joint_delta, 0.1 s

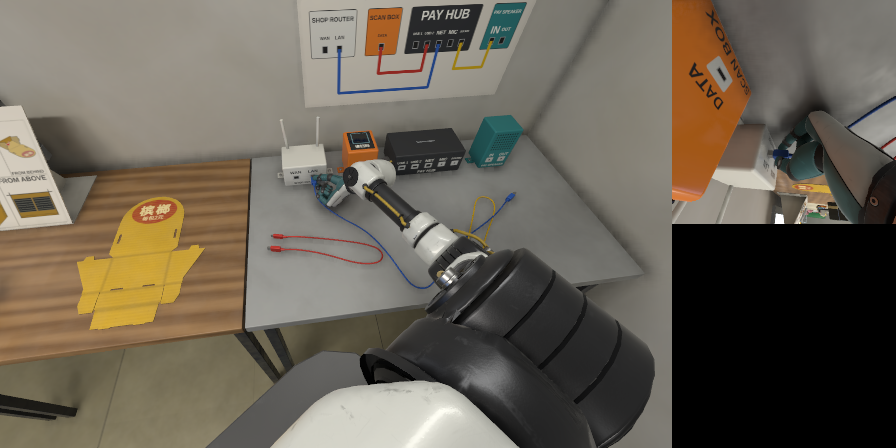R joints 10 38 80 65 -48 157, 557 -451 37, 97 21 -8, -12 17 -98, 0, tips 13 37 124, 16 59 126, 7 45 63, -10 43 56, -22 41 51. Torso joints 387. Base. Head -43 52. Camera 53 -56 662, 44 -42 -79, -68 -74 1

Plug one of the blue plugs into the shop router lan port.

R502499493507511486501t504517494i504481492m500500500r500500500l501500501 B500500500
